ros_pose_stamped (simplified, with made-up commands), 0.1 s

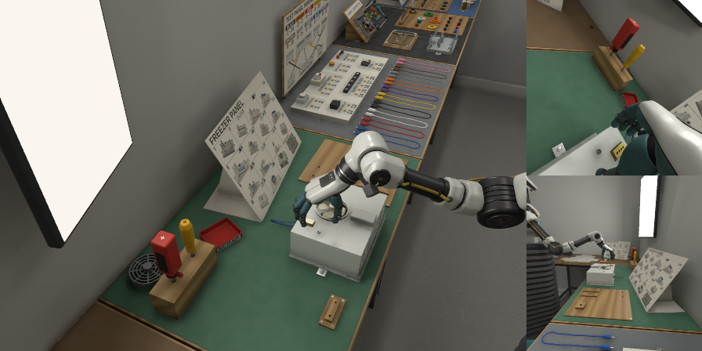R 580 -374 141, 0 0 -100, 100 0 0, 65, tips 15 10 125, 21 87 126, 4 91 125, -12 89 122, -28 91 109. Base. Camera 736 376 927, -2 -76 -64, -100 5 -3
pose: {position: {x: 0.5804, y: -0.3744, z: 0.1408}, orientation: {x: -0.707, y: -0.707, z: -0.002, w: 0.001}}
gripper: {position: 0.0646}
thumb: {thumb_x: 0.0148, thumb_y: 0.0095, thumb_z: 0.1250}
index: {index_x: 0.0208, index_y: 0.0875, index_z: 0.1260}
middle: {middle_x: 0.0041, middle_y: 0.0908, middle_z: 0.1253}
ring: {ring_x: -0.0123, ring_y: 0.0892, ring_z: 0.1219}
little: {little_x: -0.0278, little_y: 0.0910, little_z: 0.1086}
base: {forward: 0.0000, left: 0.0000, turn_left: 0.000}

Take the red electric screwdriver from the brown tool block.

pose: {position: {x: 0.5807, y: -0.3742, z: 0.1409}, orientation: {x: -0.707, y: -0.707, z: -0.002, w: 0.001}}
gripper: {position: 0.0583}
thumb: {thumb_x: 0.0158, thumb_y: 0.0175, thumb_z: 0.1240}
index: {index_x: 0.0208, index_y: 0.0845, index_z: 0.1260}
middle: {middle_x: 0.0041, middle_y: 0.0878, middle_z: 0.1253}
ring: {ring_x: -0.0124, ring_y: 0.0876, ring_z: 0.1219}
little: {little_x: -0.0279, little_y: 0.0887, little_z: 0.1093}
base: {forward: 0.0000, left: 0.0001, turn_left: 0.000}
